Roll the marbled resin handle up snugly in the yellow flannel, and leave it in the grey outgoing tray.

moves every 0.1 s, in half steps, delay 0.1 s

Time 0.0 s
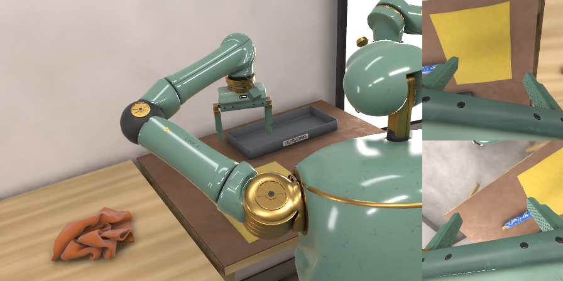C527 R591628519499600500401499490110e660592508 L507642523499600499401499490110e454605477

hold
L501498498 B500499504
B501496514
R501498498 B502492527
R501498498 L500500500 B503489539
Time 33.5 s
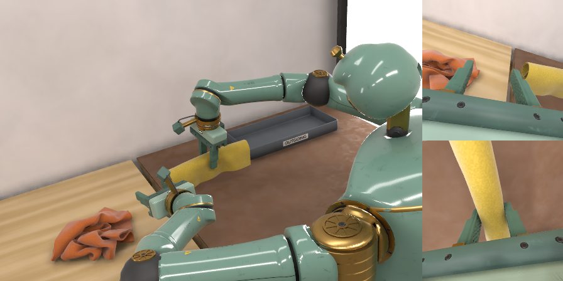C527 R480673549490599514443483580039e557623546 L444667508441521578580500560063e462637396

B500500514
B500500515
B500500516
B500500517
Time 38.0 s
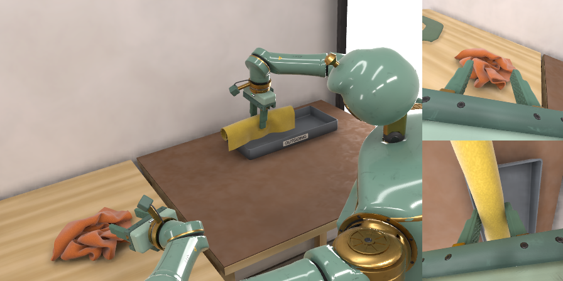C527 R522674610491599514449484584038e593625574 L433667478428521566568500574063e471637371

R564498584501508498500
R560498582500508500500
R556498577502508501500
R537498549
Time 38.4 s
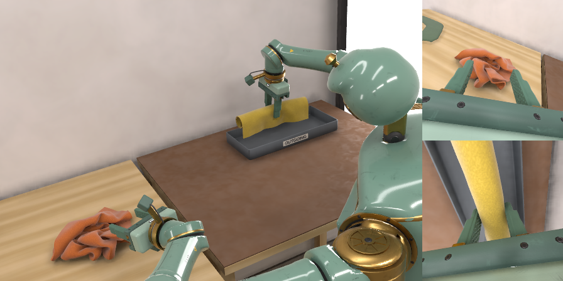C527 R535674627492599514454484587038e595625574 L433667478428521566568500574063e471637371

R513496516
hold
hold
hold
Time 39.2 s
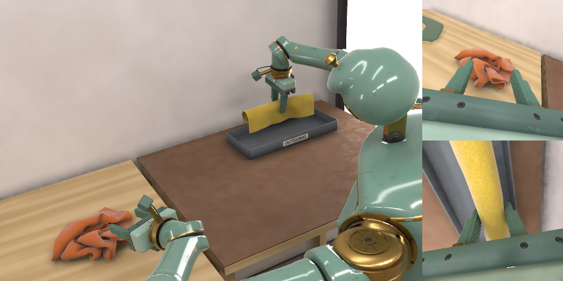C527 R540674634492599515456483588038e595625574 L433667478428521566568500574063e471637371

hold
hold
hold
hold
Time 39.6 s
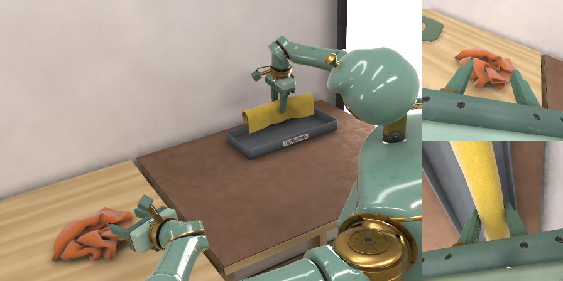C527 R540674634492599515456483588038e595625574 L433667478428521566568500574063e471637371

hold
hold
hold
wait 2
R503534495
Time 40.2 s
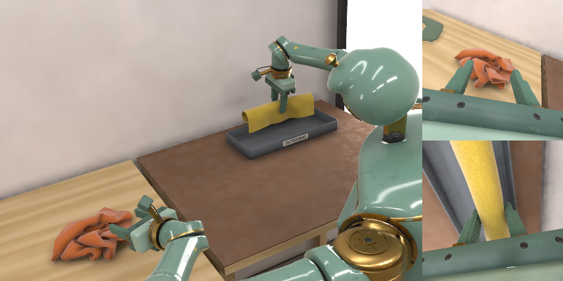C527 R540674634492599515456483588038e595625574 L433667478428521566568500574063e471637371

R506568492
R510570490
R511552483
R510540478
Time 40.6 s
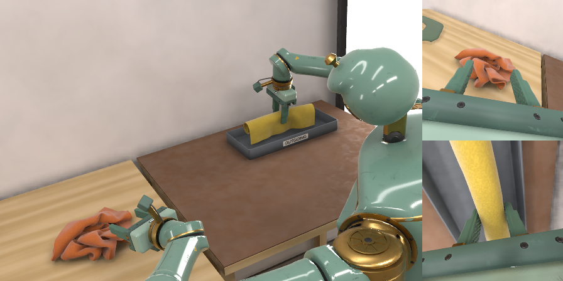C527 R541685633493599515456483588038e598630575 L433667478428521566568500574063e471637371

R510534478
R512528479
R512522479
R511512481
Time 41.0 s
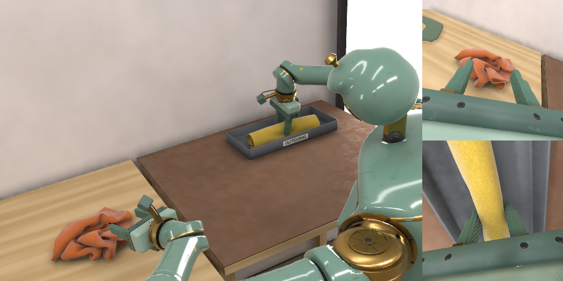C527 R543694628492598516456483588038e603633575 L433667478428521566568500574063e471637371

R510506482500500500516
hold
R503500495
hold
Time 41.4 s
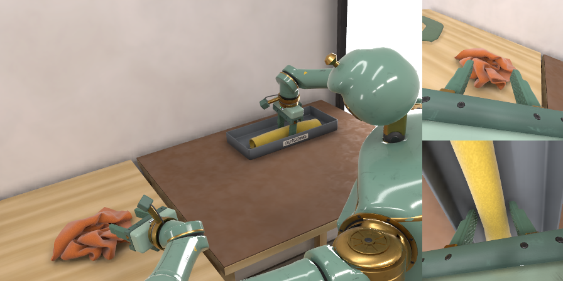C527 R545696625492598516456482588054e607634575 L433667478428521566568500574063e471637371

hold
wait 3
R502500501
hold
hold
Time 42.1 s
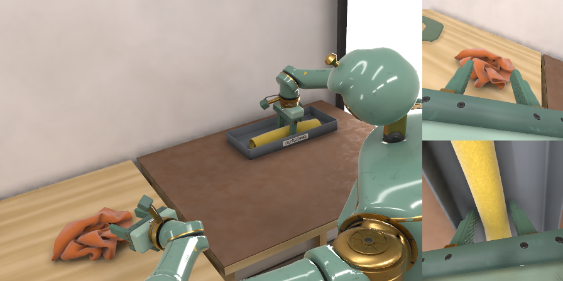C527 R545696625492598516456483588054e607634575 L433667478428521566568500574063e471637371

R500498500
hold
R501492498
R503466495
R505436489
R507420486
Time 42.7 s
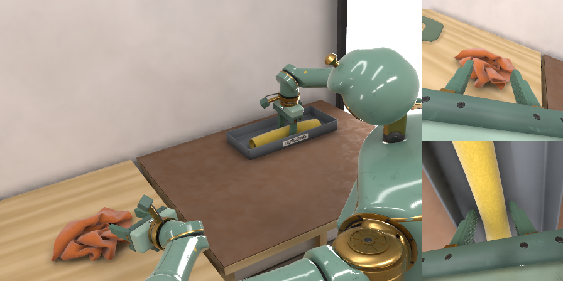C527 R545691625492598516456483588054e609632575 L433667478428521566568500574063e471637371

R510420482
R516428465
R526438448
R534450432
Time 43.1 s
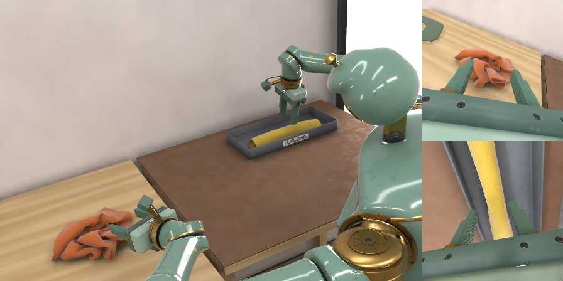C527 R548676619492598516456482588054e616628574 L433667478428521566568500574063e471637371

R537462421
R540468416498502499500
R537470421
R525480449
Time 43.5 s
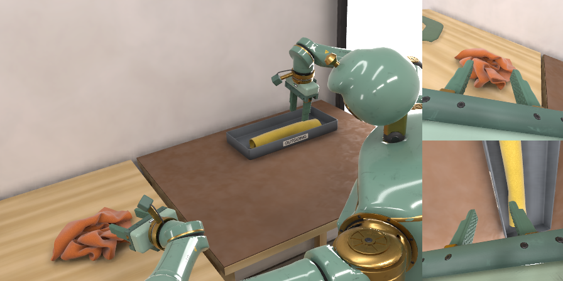C527 R554668604492598516456482588054e625629572 L433667478428521566568500574063e471637371

hold
hold
hold
hold
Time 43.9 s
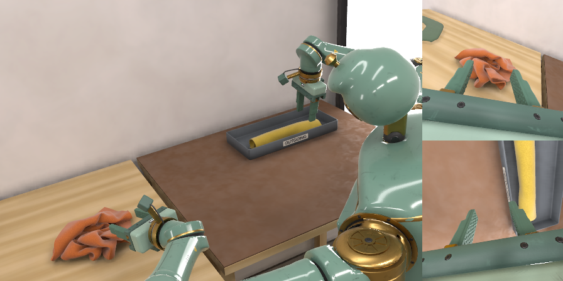C527 R557666598492598516456483588054e629630571 L433667478428521566568500574063e471637371

hold
hold
hold
hold
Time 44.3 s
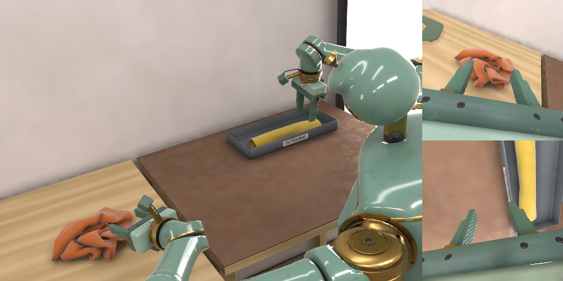C527 R557666598493599515456483588054e628630571 L433667478428521566568500574063e471637371

hold
hold
hold
hold
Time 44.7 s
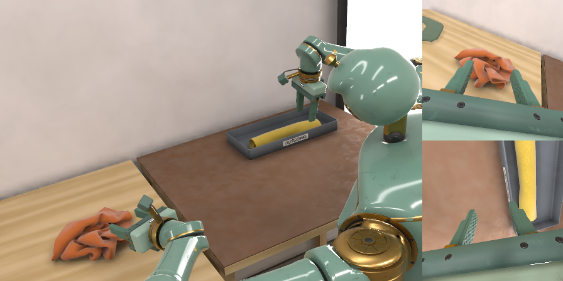C527 R557666598493599515456483588054e628630571 L433667478428521566568500574063e471637371

done
